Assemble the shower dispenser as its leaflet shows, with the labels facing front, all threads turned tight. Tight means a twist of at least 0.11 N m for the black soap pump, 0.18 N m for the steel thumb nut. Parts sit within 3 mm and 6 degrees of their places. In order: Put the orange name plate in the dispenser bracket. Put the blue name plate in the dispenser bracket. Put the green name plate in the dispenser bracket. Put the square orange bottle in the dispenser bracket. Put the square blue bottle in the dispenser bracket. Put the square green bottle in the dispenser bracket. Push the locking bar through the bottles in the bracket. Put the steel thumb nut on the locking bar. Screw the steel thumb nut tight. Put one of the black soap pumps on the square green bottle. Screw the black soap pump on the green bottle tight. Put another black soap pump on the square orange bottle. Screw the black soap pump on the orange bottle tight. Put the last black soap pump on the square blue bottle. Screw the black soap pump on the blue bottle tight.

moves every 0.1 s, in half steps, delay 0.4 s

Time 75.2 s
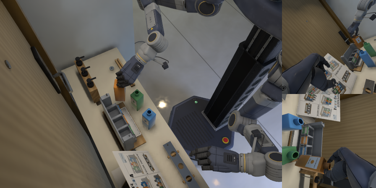C560 R472708381432573510478493403008t515531624i515564625m507545563r490543556l478542551e501675478 L546703299444582511581557485026t515481624i515425625m506457574r490459566l479461560e603727341

R492504451496468501500
R492506459496472501500
R489508467496478501500
R491508475496484501500
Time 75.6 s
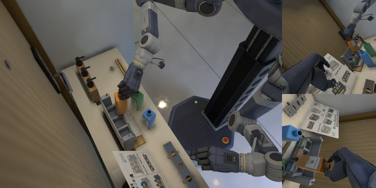C560 R474706365432571484512490401008t515531624i515564625m507545563r490543556l478542551e499668476 L546703299444582511581557485026t515481624i515425625m506457574r490459566l479461560e603727341

R494504489498490500500
R500502498
hold
hold
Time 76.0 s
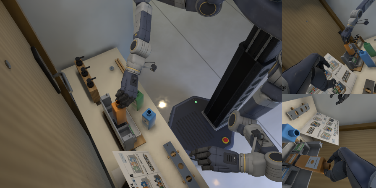C560 R472708355435570470530488405008t515531624i515564625m507545563r490543556l478542551e496661472 L546703299444582511580557485026t515481624i515425625m506457574r490459566l479461560e603727341

hold
R502504502496502503500
R503508504493506505500
R503510505493506504500
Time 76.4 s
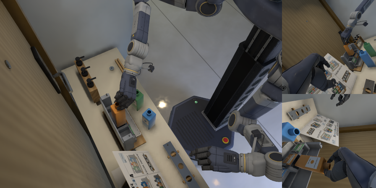C560 R471709354436570468533487407008t515531624i515564625m507545563r490543556l478542551e495659471 L546703299444582511580557485026t515481624i515425625m506457574r490459566l479461560e603727341

R503508504
R503506504
R503506504
R503504505
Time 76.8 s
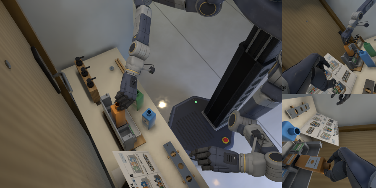C560 R471710355434568467531485406008t515531624i515564625m507545563r490543556l478542551e496665472 L546703299444582511581557485026t515481624i515425625m506457574r490459566l479461560e603727341

R504502507
R506500511
R507500513
R504502507502500500500
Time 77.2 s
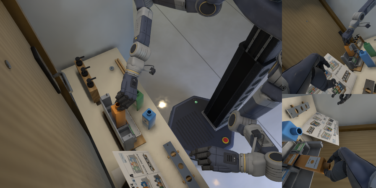C560 R471712355434567467531484406008t515531624i515564625m507545563r490543556l478542551e498669473 L546703299444582511581557485026t515481624i515425625m506457574r490459566l479461560e603727341

R502504498506500499500
R500504490508500498500
R498504490508500498500
R498506492508500498500
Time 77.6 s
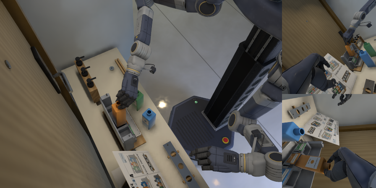C560 R472712357434567467530484406008t515531624i515564625m507545563r490543556l478542551e499670475 L546703299444582511580557485026t515481624i515425625m506457574r490459566l479461560e603727341

R500506492508500498500
R500504492506500499500
R498504492506500499500e491480477
R500506492506500499500e491480477
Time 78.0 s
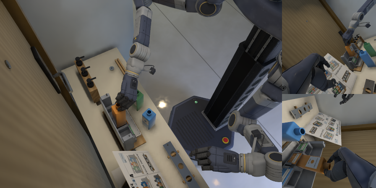C560 R471713356435570471530489405008t515531624i515564625m507545563r490543556l478542551e497666472 L546703298444582511581557485026t515481624i515425625m506457574r490459566l479461560e603727341

R500506492506500499500
R501506494
R499504494504500499500
R499506494504500499500
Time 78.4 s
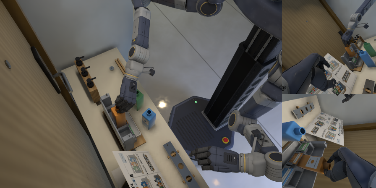C560 R471715354436572474530493405008t515531624i515564625m507545563r490543556l478542551e495662468 L546703299444582511580557485026t515481624i515425625m506457574r490459566l479461560e603727341

R501506494504500499500
R501508496
R502510500
R502510502
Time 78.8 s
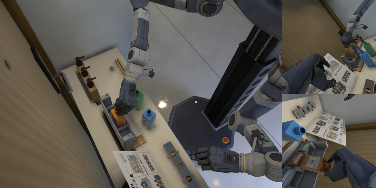C560 R470717352436574477530496405008t515531624i515564625m507545563r490543556l478542551e493660464 L546703299444582511581557485026t515481624i515425625m506457574r490459566l479461560e603727341

R502510502
R502510502
R502510502
R502510502
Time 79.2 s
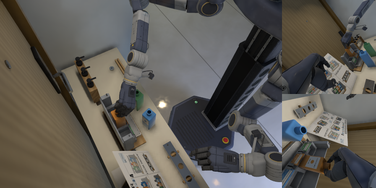C560 R470719351437574478530497405008t515531624i515564625m507545563r490543556l478542551e493660462 L546703298444582511580557485026t515481624i515425625m506457574r490459566l479461560e603727341

hold
hold
R502500502
hold
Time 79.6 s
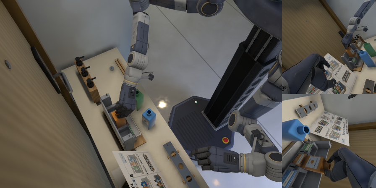C560 R470721351437574478530497405008t515531624i515564625m507545563r490543556l478542551e493662462 L546703299444582511580557485026t515481624i515425625m506457574r490459566l479461560e603727341

Rt502514496i502487496
Rt501505499i501495499
Rt500499500i500501500
Rt500498500i500502500
Rt500497500i500503500
Rt500496500i500503500
Rt501492500i500507500m500499504r500498503l500499501
Ri500505500m500500506r500498506l501498505
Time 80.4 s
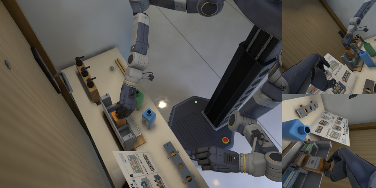C560 R470722351437574478530497405010t514530624i515565625m507545563r490543556l478542551e493663462 L546703299444582511580557485026t515481624i515425625m506457574r490459566l479461560e603727341

Rm500500506r500499504l500498504
Rt500498500m499500506r500501505l501499506
Rm499499505r500500505
Rl501499504
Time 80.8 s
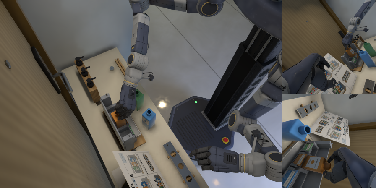C560 R470722351437574478530497405019t515524624i515571625m507544565r490541557l478541551e493663462 L546703299444582511580557485026t515481624i515425625m506457574r490459566l479461560e603727341

Rm500500502l500500502
Rl500500501
hold
R502496500
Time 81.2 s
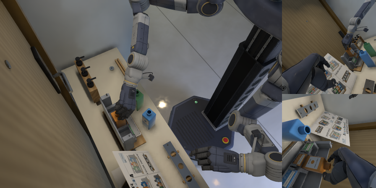C560 R470722351437574478530497405023t515521624i515573625m506543573r490541564l479540558e493663462 L546703299444582511580557485026t515481624i515425625m506457574r490459566l479461560e603727341

R502480500500502500500r500500501
R506464501500504500500
R518468500502516500500
R527480501502532500500t500499500i500501500e500536480
R536490499500544500500e500548459
R538492498500550500500t500499500e500548441
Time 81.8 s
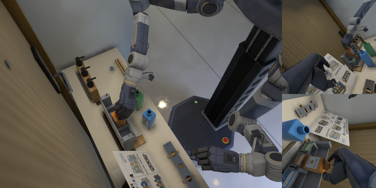C560 R470720351436574478530497404023t515521624i515573625m506544574r490541566l479539560e493662462 L546703299444582511581557485026t515481624i515425625m506457574r490459566l479461560e603727341

R540496498500552500500e502540426
R541500500502554500500e503528414
R541502500502554500500e508520407
R541502500502552500500
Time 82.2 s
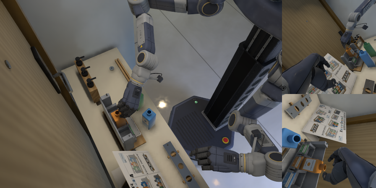C560 R475716352434575492509498400024t515520624i515574625m506544574r490541566l479539560e493668458 L546703299444582511581557485026t515481624i515425625m506457574r490459566l479461560e603727341

R539504502502552500500
R539508502502552500500
R539508502502552500500
R537510503500552498500e533514422
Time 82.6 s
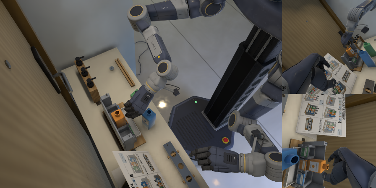C560 R483715352437575518470498405024t515520624i515574625m506544574r490541566l479539560e494674441 L546703298444582511581557485026t515481624i515425625m506457574r490459566l479461560e603727341

R535512503500550500500e533510432
R532512506502548500500e528490437
R530514506502544498500e515450442
R524512506500538498500e510426445
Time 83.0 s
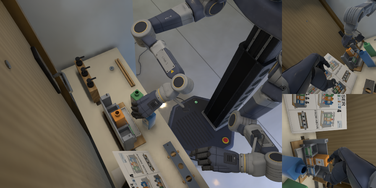C560 R492717353449576541436499423024t515520624i515574625m506544574r490541566l479539560e499679422 L546703298444582511581557485026t515481624i515425625m506457574r490459566l479461560e603727341

R517510505498534500500e511434455
R515510503498530500500e515456464
R513510504500524498500e515472473
R509508504500518498500e511488484
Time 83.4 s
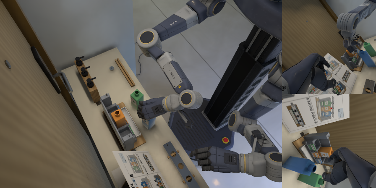C560 R500720354468576556413500451024t515520624i515574625m506544574r490541566l479539560e504675408 L546703298444582511580557485026t515481624i515425625m506457574r490459566l479461560e603727341

R505506503e506496491
R503502504500502500500
hold
hold
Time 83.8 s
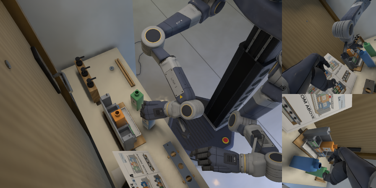C560 R503722355481576562404500471024t515520624i515574625m506544574r490541566l479539560e507665400 L546703298444582511580557485026t515481624i515425625m506457574r490459566l479461560e603727341

hold
hold
hold
R499498504
hold
